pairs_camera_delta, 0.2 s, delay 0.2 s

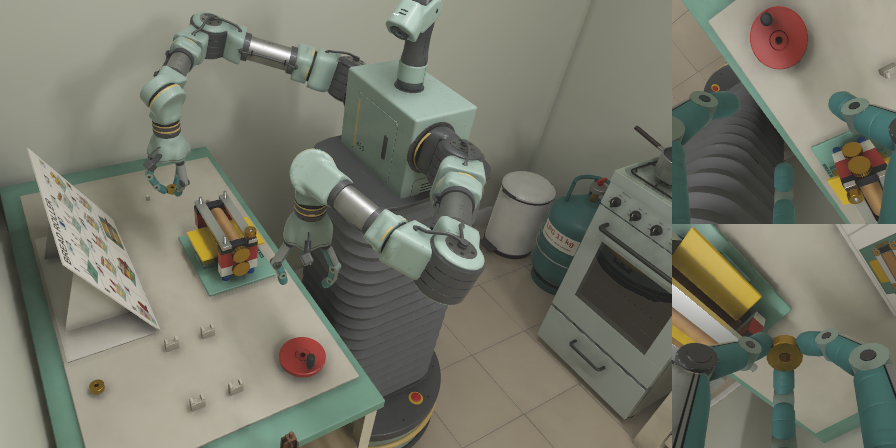R -388 -87 1364, -9 78 62, -73 -48 48, 22, tips 0 -18 146, 17 10 146, -16 9 146. L -61 93 1135, -9 77 63, -86 25 -44, 78, tips 0 47 146, 40 -24 147, -41 -23 147. Base. Camera 1847, 9 -77 -63

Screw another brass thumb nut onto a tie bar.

R: position x=+49 y=-12 z=+17 rotation rx=+3.5 ry=-27.3 rz=-22.1 grip=-15 thumb thumb_x=+0 thumb_y=+10 thumb_z=-4 index index_x=-13 index_y=-8 index_z=-7 middle middle_x=+14 middle_y=-8 middle_z=-7 | L: position x=+0 y=+0 z=+0 grip=+1 thumb thumb_x=+0 thumb_y=+0 thumb_z=+0 index index_x=+0 index_y=+0 index_z=+0 middle middle_x=-1 middle_y=+0 middle_z=+0 | base forward=+0 left=+0 turn_left=+0.0
